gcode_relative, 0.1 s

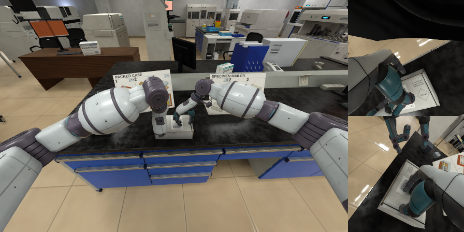R 717 -122 92, 0 -11 -99, 7 99 -11, 40, tips 21 28 153, 30 87 155, 6 88 154. L 648 22 163, 71 -5 -70, 70 11 70, 46, tips 21 -13 153, 21 -103 155, 8 -54 93. Base. Camera 197 -7 624, 74 -7 -67, -9 -100 0

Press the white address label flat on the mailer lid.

T1 G91 G1 X0.0 Y0.0 Z0.0 A0.0 B0.0 C0.0 S40.5
T2 G91 G1 X0.0 Y0.0 Z0.0 A0.0 B0.0 C0.0 S46.0
